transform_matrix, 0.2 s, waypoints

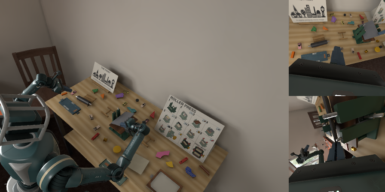R 560 -123 138, -4 87 -48, 0 -48 -88, 4. L 451 274 279, 66 -25 -71, -36 -93 0, 0. Base. Camera -68 -786 1298, 57 44 -69, 65 -76 5
right matrix: 0.999 0.000 -0.044 0.560 0.039 -0.484 0.874 -0.123 -0.021 -0.875 -0.483 0.138; gripper: 0.004
left matrix: 0.663 -0.358 0.657 0.451 -0.253 -0.934 -0.253 0.274 0.704 0.002 -0.710 0.279; gripper: 0.000
base: 0.000 0.000 0.000

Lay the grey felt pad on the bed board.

right matrix: 0.999 0.001 -0.044 0.560 0.039 -0.483 0.875 -0.123 -0.021 -0.876 -0.482 0.136; gripper: 0.000
